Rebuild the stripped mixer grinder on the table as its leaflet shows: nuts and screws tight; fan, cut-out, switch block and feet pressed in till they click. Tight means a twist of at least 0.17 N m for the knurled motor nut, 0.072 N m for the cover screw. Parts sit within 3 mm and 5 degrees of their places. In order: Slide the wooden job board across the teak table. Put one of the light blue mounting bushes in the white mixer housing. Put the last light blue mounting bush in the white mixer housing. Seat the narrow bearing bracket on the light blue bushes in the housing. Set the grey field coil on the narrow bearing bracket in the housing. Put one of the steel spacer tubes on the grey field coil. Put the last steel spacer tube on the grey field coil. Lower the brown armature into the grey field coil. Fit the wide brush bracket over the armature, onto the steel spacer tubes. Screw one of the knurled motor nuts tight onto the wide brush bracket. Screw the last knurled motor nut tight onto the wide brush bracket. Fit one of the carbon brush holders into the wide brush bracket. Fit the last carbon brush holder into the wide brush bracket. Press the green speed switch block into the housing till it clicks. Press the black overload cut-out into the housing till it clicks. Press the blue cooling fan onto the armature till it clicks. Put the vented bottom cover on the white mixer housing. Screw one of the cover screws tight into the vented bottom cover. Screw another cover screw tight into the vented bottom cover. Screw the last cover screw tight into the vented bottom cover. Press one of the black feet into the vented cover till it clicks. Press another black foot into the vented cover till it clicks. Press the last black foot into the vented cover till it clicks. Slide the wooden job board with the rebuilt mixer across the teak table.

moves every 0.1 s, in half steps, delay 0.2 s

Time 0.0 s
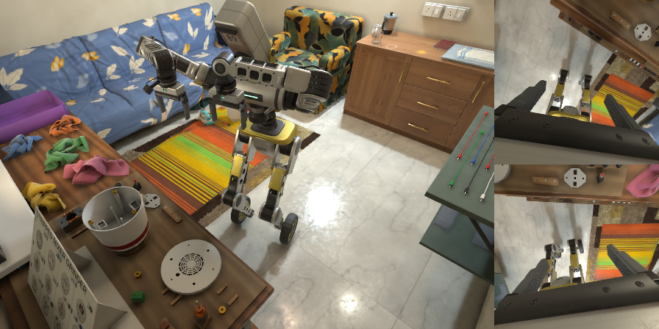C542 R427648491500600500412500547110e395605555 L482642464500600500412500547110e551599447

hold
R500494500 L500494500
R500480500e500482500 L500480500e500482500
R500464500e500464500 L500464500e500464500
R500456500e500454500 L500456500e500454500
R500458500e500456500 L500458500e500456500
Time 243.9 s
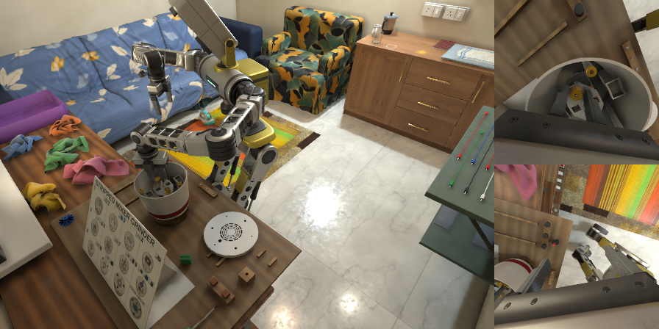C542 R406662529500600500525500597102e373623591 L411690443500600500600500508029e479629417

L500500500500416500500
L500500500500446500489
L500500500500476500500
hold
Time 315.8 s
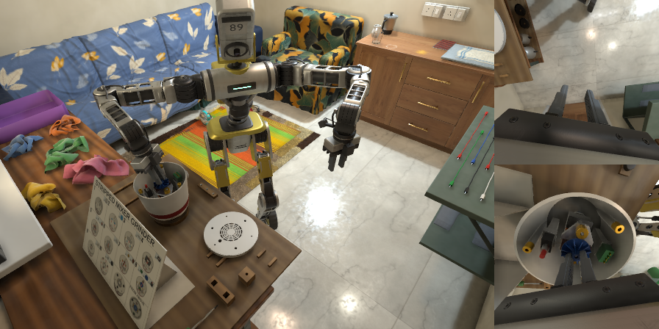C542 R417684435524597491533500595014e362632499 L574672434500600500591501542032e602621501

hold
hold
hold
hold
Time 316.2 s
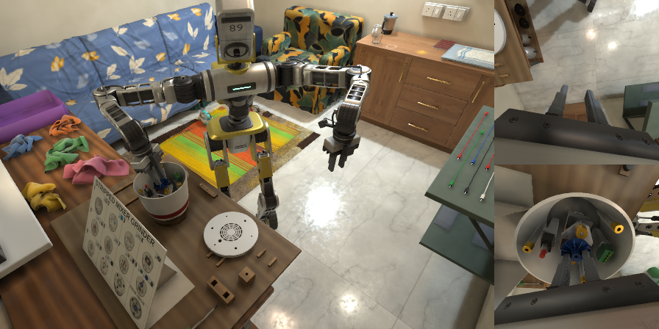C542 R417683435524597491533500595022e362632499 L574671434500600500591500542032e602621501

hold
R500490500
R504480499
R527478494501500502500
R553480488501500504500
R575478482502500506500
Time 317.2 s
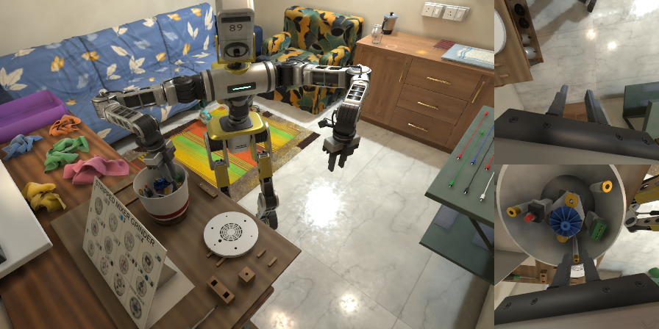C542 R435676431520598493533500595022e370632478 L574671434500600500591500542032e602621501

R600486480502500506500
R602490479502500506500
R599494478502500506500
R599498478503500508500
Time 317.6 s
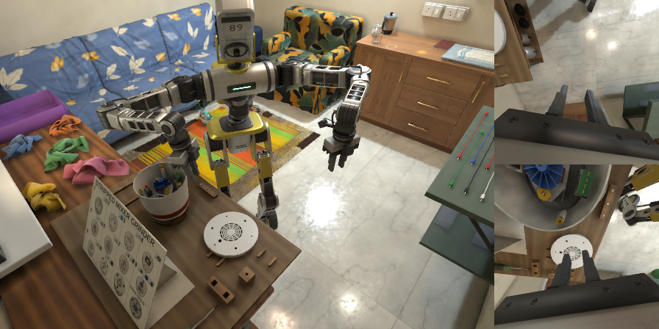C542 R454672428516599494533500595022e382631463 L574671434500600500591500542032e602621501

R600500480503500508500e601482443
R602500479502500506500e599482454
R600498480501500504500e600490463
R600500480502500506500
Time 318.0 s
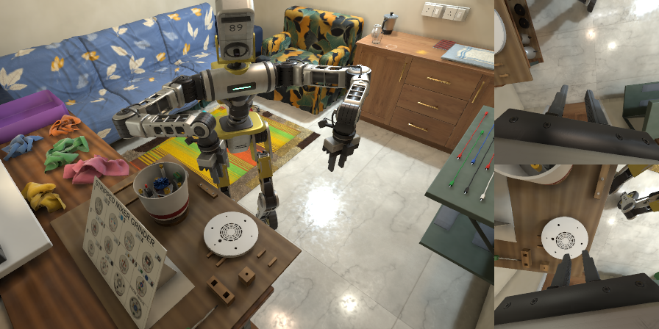C542 R475672423510599497533500595022e402628448 L574671434500600500591500542032e602621501

R599502478502500506500
R601500477502500506500
R597500479502500506500
R585500483501500504500
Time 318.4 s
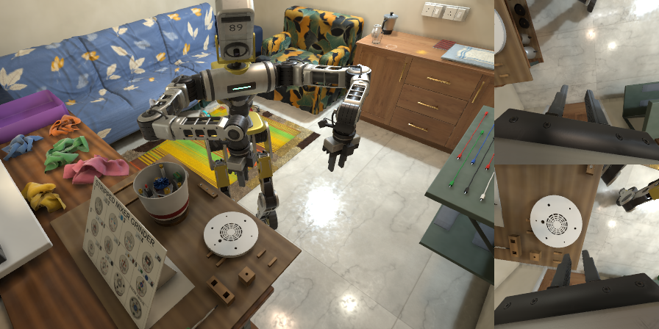C542 R497671419505600499533500594022e426626442 L574671434500600500591500542032e602621501

R569500484499500503500
R550500488499500503500
R535500491
R518500495
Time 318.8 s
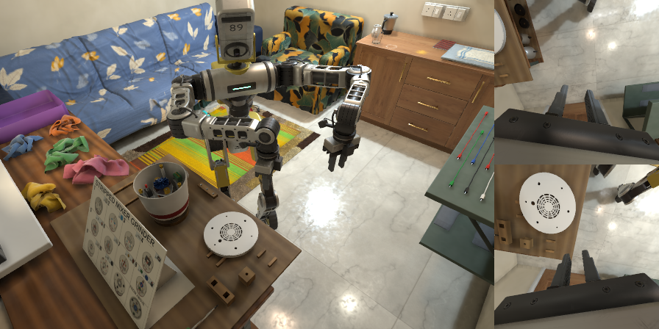C542 R515671415501600500533500594022e448625442 L574671434500600500591500542032e602621501

hold
hold
hold
hold
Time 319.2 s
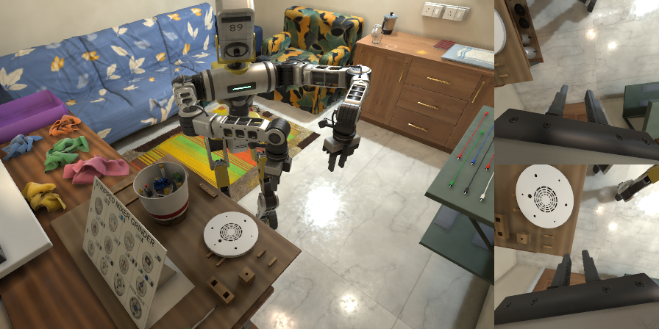C542 R520671414500600500533500594022e455625444 L574671434500600500591500542032e602621501

B500500496
B500500486
B500500472
R497500499 L497500499 B500500457
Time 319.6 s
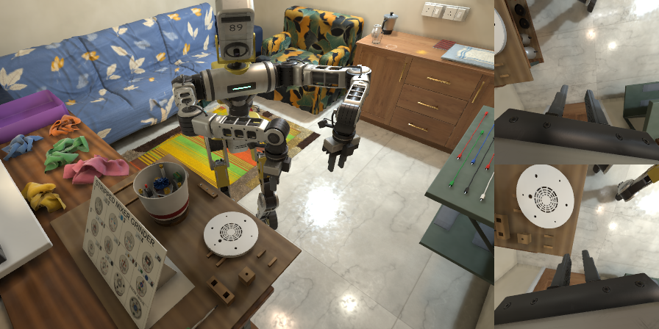C542 R519671413500600500534500594022e454625444 L573671433500600500591501541032e602621500

L496500498 B500500444
R497500499 B500500435
R497500499 B500500430
B500500427
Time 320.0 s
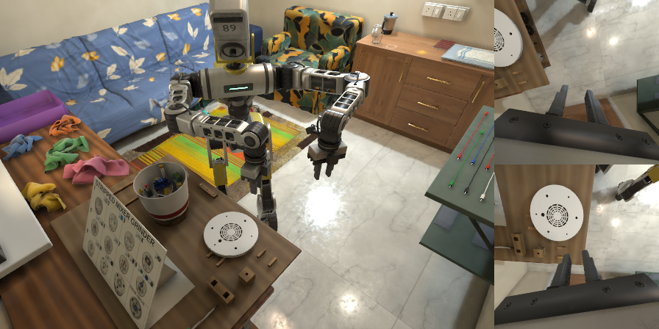C542 R501671410500600500547500589022e443625448 L557671422500600500596501528032e596621487

B500500428
B500500432
L500500500 B500500440
B500500450
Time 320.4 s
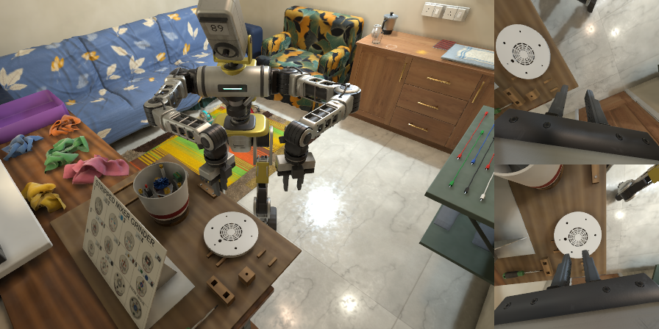C542 R472671410500600500564500577022e423625459 L530671409500600500600500507032e582621464

B500500463
R502500499 L503500501 B500500477
R504500499
L504500499
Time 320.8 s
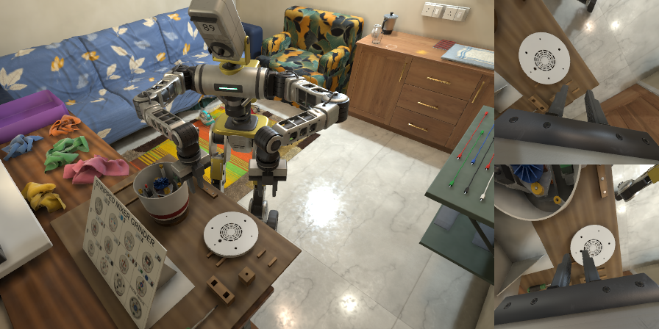C542 R454671413500600500574500567022e412625470 L511671405500600500600500494032e569621451

hold
hold
hold
R498522501500492500503 L499518498500484500500
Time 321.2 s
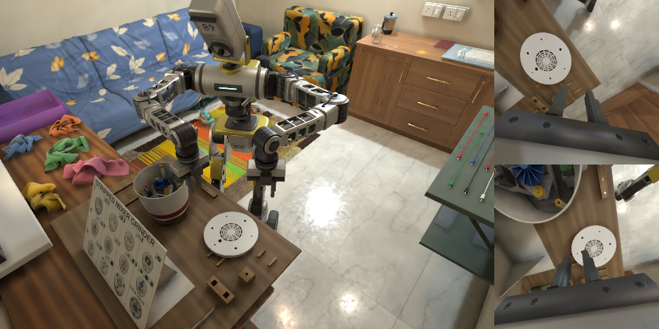C542 R454671413500600500575500567022e411625471 L511671404500600500600500493032e568621450

R498546501498482501510 L497538495498466501505
R496572501498472501500 L494558492499448503500
R496586501497466502507 L496570491499436503503
R496596501498464504500 L496576491499432503500
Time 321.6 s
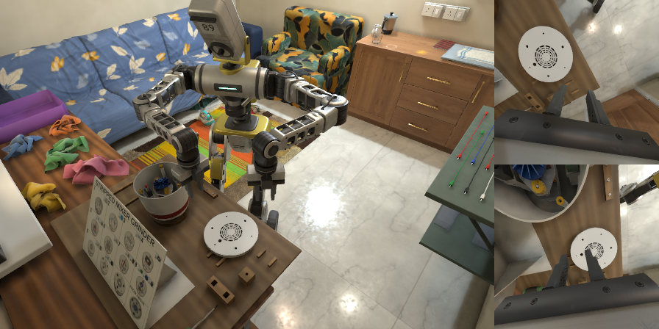C542 R453678413500600499568501573032e410627471 L511677404499600499600501510037e568623449

R496596501498462504507 L495576489498432504503
R496594501497462502500 L495576489498430504500
R496592501497464502504 L494576492499430503504
R496580501497470502500 L493576490499430503500
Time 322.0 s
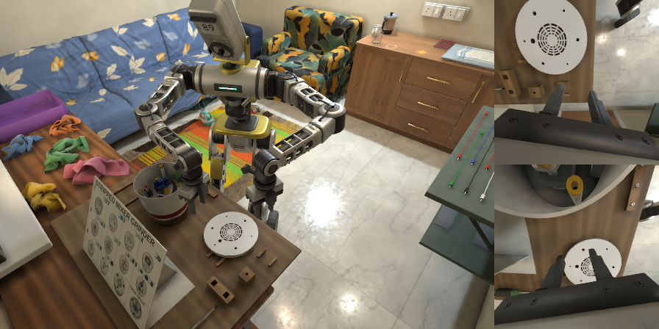C542 R452698413498600497546504589046e409637471 L510693401497600498582503557043e567629448

R498566501498476501500 L495574489498432504500
R498548501498486501500 L497566492497440502500
R498532501500494500500 L497556495498452501500e484518494
R499516498 L497544495500468500500
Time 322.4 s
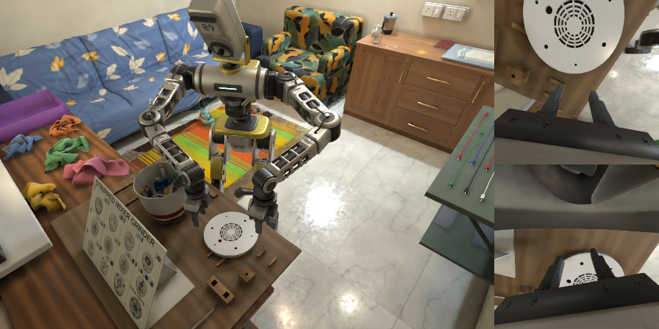C542 R452714413497600495526506596050e409645472 L509709399497600496544505589047e564636447

R500506500 L499532496500484500503
L500520500
hold
L500500500498500501500
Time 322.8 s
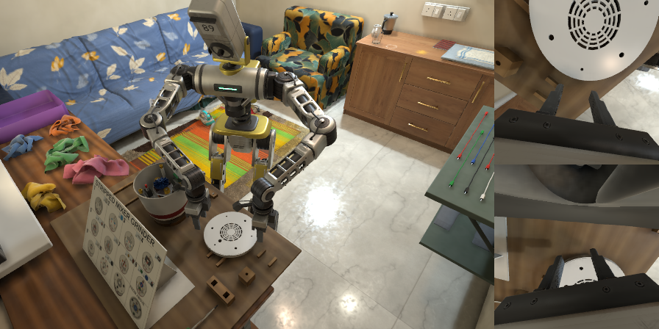C542 R452717413497600495525506597050e410648472 L508718399498600495525505597050e561640446

hold
hold
hold
R502508499 L500506500
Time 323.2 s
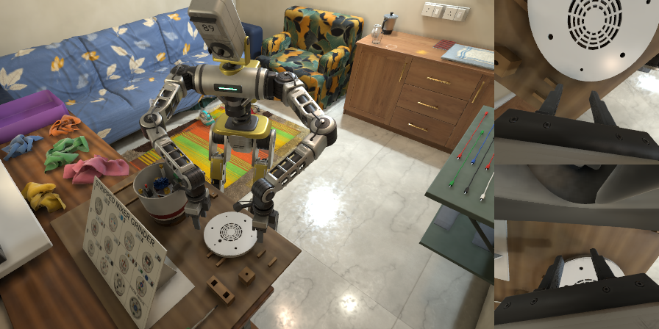C542 R452717414497600495525506597050e410647472 L508718399497600494525506597050e562641446

R502516499497500499500 L497516499
R503524498 L497524499
R503526498 L497526499
R506524498 L496522501
R506520498 L494518502
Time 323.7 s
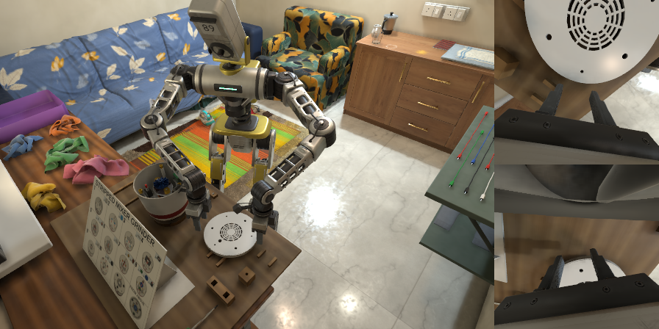C542 R452720413498600494525507596050e410649472 L508721399497600494525506597050e561642446

R505514497 L494512502
R503510498 L496510501
R504506499 L496504501
R506502498 L494502502
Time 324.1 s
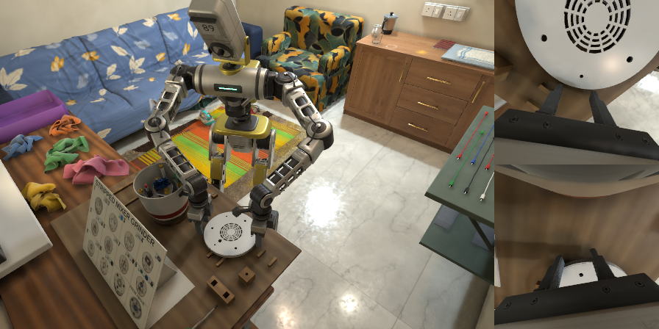C542 R453725413498600494525507596050e413651472 L507725399497600494525506597050e559644446

R509500499 L491500501
R509500499 L491500501
R513500498 L487500502500500500500
R515500497 L485500503
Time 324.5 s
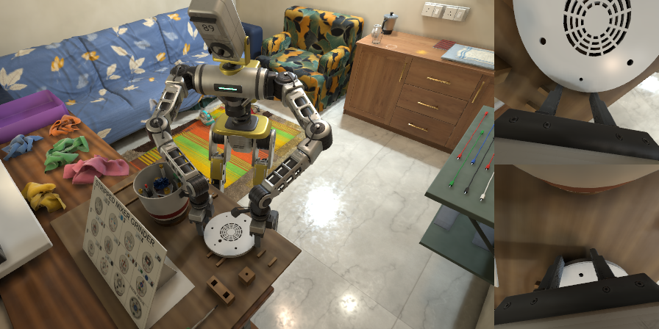C542 R454725412497600494525507596050e414652472 L506726399498600494525506597051e558645446

R518500498
hold
hold
R516480499 L483482504
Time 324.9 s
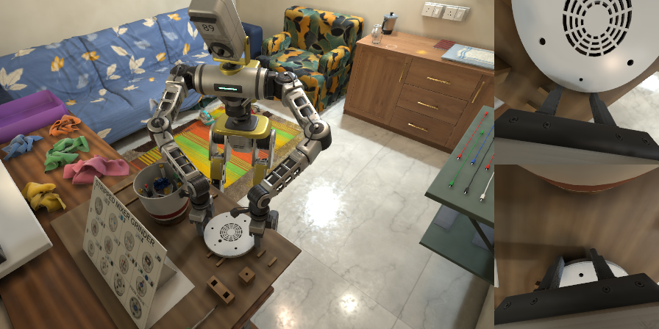C542 R454725412496600494525507596050e415652472 L506726399500600494525506597051e557645446

R516460499 L483460504
R516436499498500494500 L483434504
R517420500 L482418502502502503500
R517410500501502494500 L484410501
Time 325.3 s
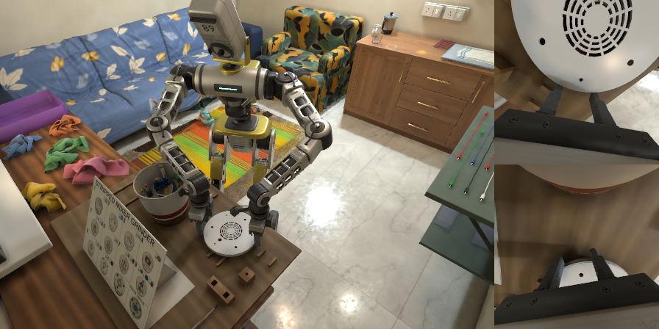C542 R454722412496600494525507597050e414650472 L506722399500600494525506597051e558643446

R517408500 L484410501503502505500
R518406502501502494500 L484408501503504505500
R517406503501502494500 L481408504
R507408507501502494500 L473408506503504505500
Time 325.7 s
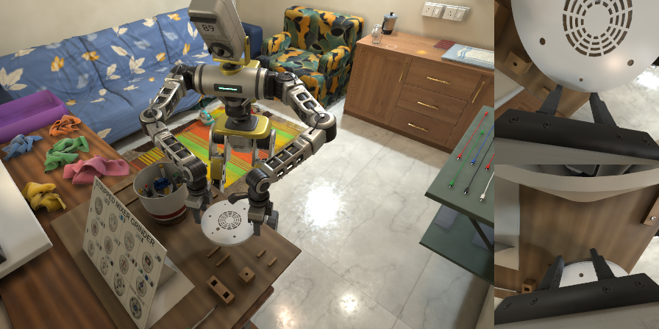C542 R454705412496600495526506596050e411641471 L506705398500600495526505596051e560635446

R498412511501502494500 L465412512
R484420519503502493500 L449418521504502502500
R468430524 L433428526504504502500e461462493
R454448532500502493500 L419444531e457466493
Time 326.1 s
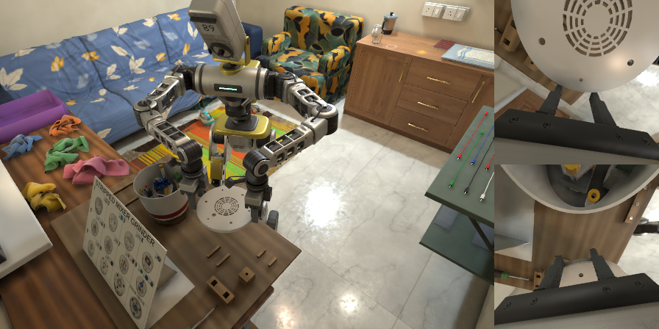C542 R452686414496600496529505596050e408632471 L504687399500600496529503596051e560627446

R444462536500502493500 L412460538
R441474538501502494500 L407476542503502505500
R438482537 L405484541
R437490539 L404492544
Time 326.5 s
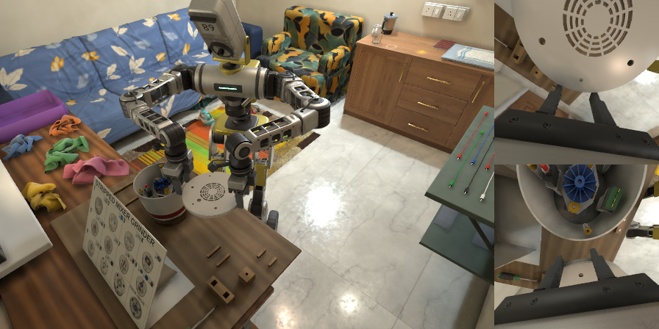C542 R440676420497600498530503595050e395627477 L491675404502600498530502595051e551621444

R434494538501500494500 L401494544502502506500
R434496538 L401496544
R436498537 L402498545
R437498539501500494500 L404498547
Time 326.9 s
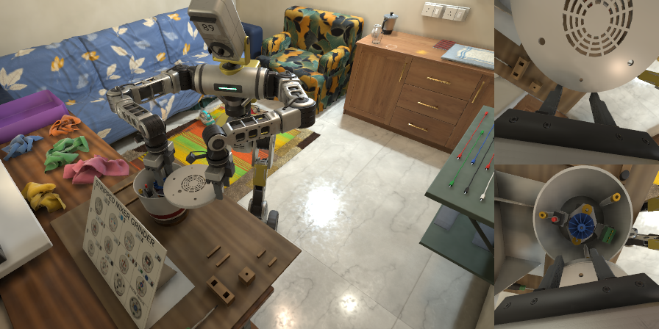C542 R423673429497600499531502595050e381626486 L475673412502600499532501595051e539620443

R436498537 L403496542502502506500
R436498537 L401496544
R438498537499500496500 L404498544
R451506531499500496500 L420508538502500506500
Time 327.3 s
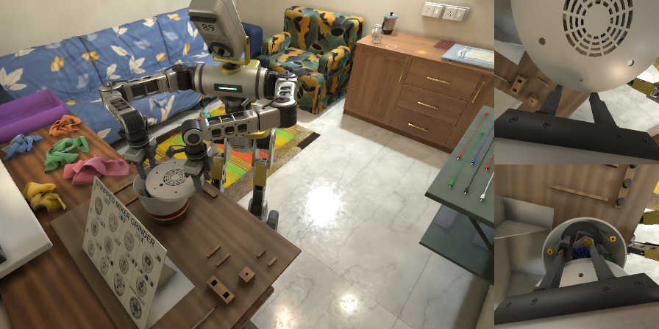C542 R406674437498600500532501595050e369628498 L458674420502600499532500595051e524620444

R469516522 L437518531
R490524510 L458524519
R504522502 L473522514
R513512498 L481512508
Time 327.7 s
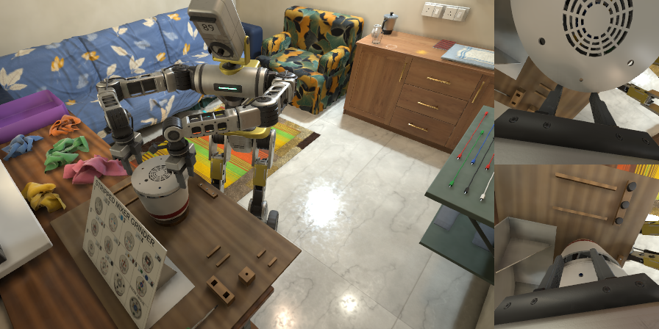C542 R393676444498600500533501594050e363629508 L444676426503600500533499594051e511621447

hold
hold
hold
R517502496498498494500 L486500507
R517504496 L486500507501498504500
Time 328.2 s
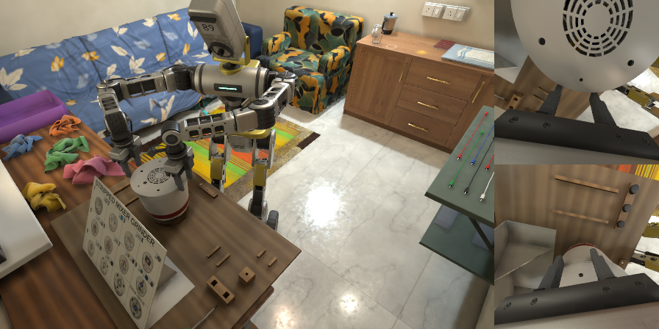C542 R391679444498600500533501594050e362631509 L442679427502600500534499594051e510623447

R515506497 L483504507
R515508497498498494500 L483506507
R517508496 L484508509
R517508496 L486508507
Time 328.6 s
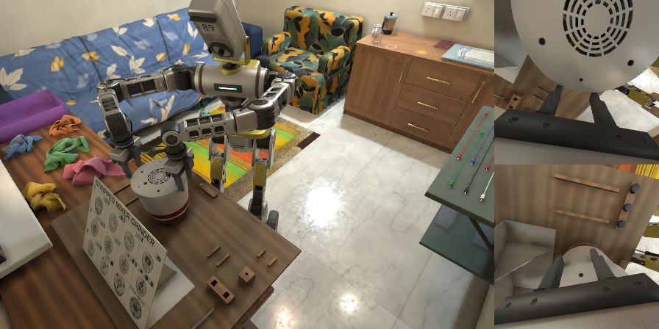C542 R391680444498600500533501594050e362631510 L442680427503600500533499594051e510623447

R517506496 L486506507
R515506497 L484504509
R515504497 L484504509
hold
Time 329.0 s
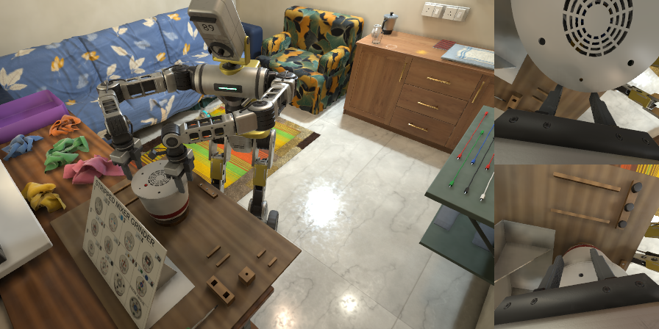C542 R391682444498600500533500594050e362632510 L442682427503600500533499594051e510624447

R518500498
L486500507
hold
R517500496
hold
R515500497 L487500506
R512500499 L489500505
R509500499 L491500504
